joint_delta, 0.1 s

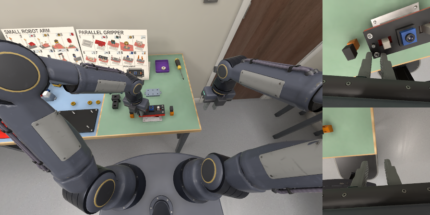R joints 14 1 18 120 -23 62 15, 337 -248 172, 0 0 -100, 0 -100 0, 32. L joints -21 30 2 115 -27 46 20, 382 85 79, 0 0 -100, -40 -91 0, 16. Torso joints 432. Base. Head -4 58. Camera 41 -5 671, 53 -4 -85, -7 -100 0

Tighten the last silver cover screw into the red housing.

L437504429499546485760500
